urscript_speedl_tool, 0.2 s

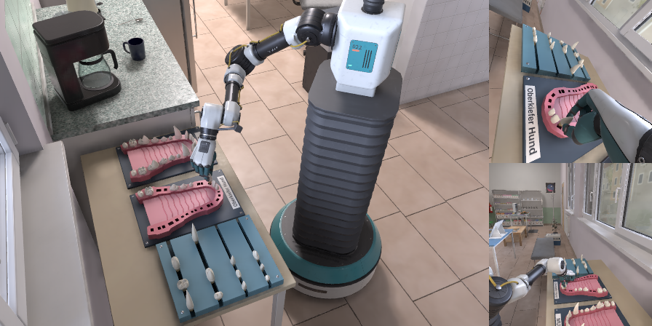R -130 1097 1072, 0 100 -4, -29 -4 -96, 1, tips 15 35 124, 16 59 125, 7 43 67, -10 41 60, -22 41 54. Base. Camera 1145, 0 69 72, 100 0 0

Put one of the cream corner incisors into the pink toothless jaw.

speedl(in_tool([-0.009, -0.004, 0.017, -0.10, 0.03, 0.00]), a=5)
rq_move(255)
set_thumb([0.000, 0.000, 0.000])
set_index([0.000, 0.000, 0.000])
set_middle([0.000, 0.000, 0.000])
set_ring([0.000, 0.000, 0.000])
set_little([0.000, 0.000, 0.000])
set_base([0.000, 0.000, 0.00])
